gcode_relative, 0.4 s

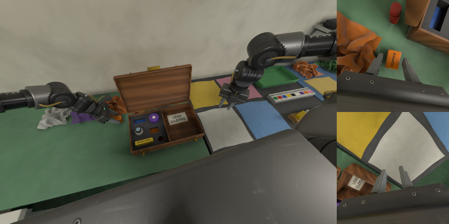R 374 -409 146, 0 0 -100, -67 -75 0, 32. L 543 172 37, 4 -42 -91, -100 -10 1, 50. Base. Camera 119 -21 613, 54 -17 -83, -29 -96 0

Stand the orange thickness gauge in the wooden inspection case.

T2 G91 G1 X0.2 Y-0.4 Z-1.7
